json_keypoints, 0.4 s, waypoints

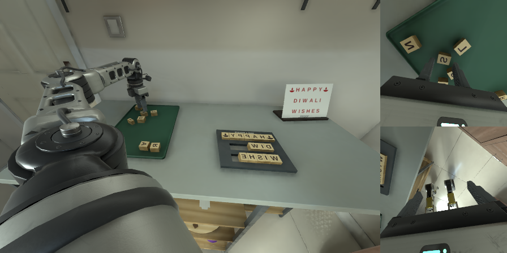R 387 -116 184, 0 0 -100, 0 -100 0, 110. L 265 708 57, 0 0 -100, 17 -99 0, 44. Base. Head 52 37. Camera 94 68 390, 49 63 -61, 79 -62 0
{"right": {"points": [386.6, -115.7, 304.1, 386.8, -50.7, 184.1, 386.4, -180.7, 184.1]}, "left": {"points": [264.6, 707.8, 176.8, 270.2, 676.3, 56.8, 259.2, 739.2, 56.8]}, "base": [0.0, 0.0, 0.000], "head": [0.907, 0.651]}

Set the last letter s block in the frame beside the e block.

{"right": {"points": [386.5, -115.7, 304.1, 386.7, -50.7, 184.1, 386.3, -180.7, 184.1]}, "left": {"points": [265.2, 707.0, 150.7, 270.7, 675.9, 30.6, 259.9, 738.8, 30.8]}}
